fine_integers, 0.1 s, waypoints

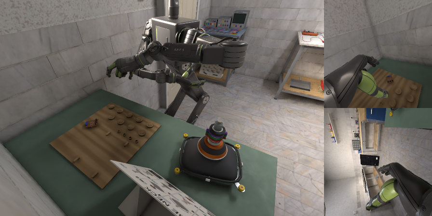R 14 257 244, -93 11 34, -12 80 -59, 96, tips 15 -12 123, 21 106 124, 4 106 125, -13 107 122, -28 104 102. L 451 169 322, 26 -47 -85, -91 17 -37, 86, tips 15 4 125, 24 -98 126, 7 -98 125, -10 -40 66, -21 -39 60. Base. Camera 629 858 650, -40 -68 -62, -85 53 -3
1440,25660,24405,-4781,-11441,4933,9600,1496,-1205,12306,2110,10566,12423,396,10634,12532,-1254,10670,12162,-2815,10437,10222,45137,16917,32210,17881,-23363,8414,8627,1451,354,12470,2386,-9779,12554,667,-9768,12500,-993,-4010,6604,-2113,-3891,5988,0,0,0

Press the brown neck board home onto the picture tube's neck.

1515,25615,24403,-4806,-11477,4930,9600,1492,-1200,12307,2112,10562,12425,393,10631,12533,-1256,10666,12164,-2816,10434,10224,51432,14029,26760,18367,-23981,5919,8983,1454,601,12470,2383,-9914,12556,667,-9932,12499,-999,-4103,6600,-2188,-3990,5888,-11,3,10
